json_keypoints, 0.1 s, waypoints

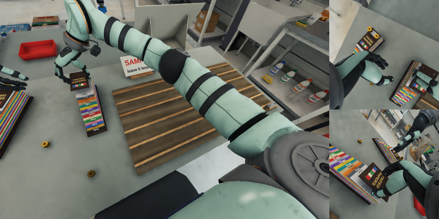R 599 87 98, 0 0 -100, -2 100 0, 53, tips 15 6 105, 18 71 105, 3 71 106. L 571 212 147, -10 -72 -69, -25 -65 72, 30, tips 13 -18 104, 20 -60 106, 5 -61 105. Base. Head -26 46. Camera 175 -34 429, 46 -30 -84, -42 -90 9
{"right": {"points": [599.8, 86.9, 218.1, 600.2, 50.5, 98.1, 598.5, 123.4, 98.2], "thumb": [14.7, 5.5, 105.2], "index": [17.9, 71.0, 105.2], "middle": [3.2, 71.2, 105.8]}, "left": {"points": [583.3, 298.5, 229.8, 564.9, 196.0, 165.2, 577.4, 228.5, 129.4], "thumb": [12.8, -18.1, 104.3], "index": [19.7, -60.4, 105.6], "middle": [5.3, -60.8, 105.3]}, "base": [0.0, 0.0, 0.000], "head": [-0.449, 0.801]}

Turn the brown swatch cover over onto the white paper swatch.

{"right": {"points": [599.9, 86.7, 219.3, 600.1, 57.5, 99.3, 598.8, 116.0, 99.4], "thumb": [14.9, 22.2, 104.5], "index": [17.6, 61.3, 104.5], "middle": [3.3, 65.4, 105.1]}, "left": {"points": [583.4, 297.9, 230.0, 564.8, 195.1, 165.6, 577.6, 228.2, 129.3], "thumb": [12.9, -17.2, 104.7], "index": [19.6, -60.5, 105.6], "middle": [5.2, -60.9, 105.3]}, "base": [0.1, -0.1, -0.001], "head": [-0.449, 0.806]}
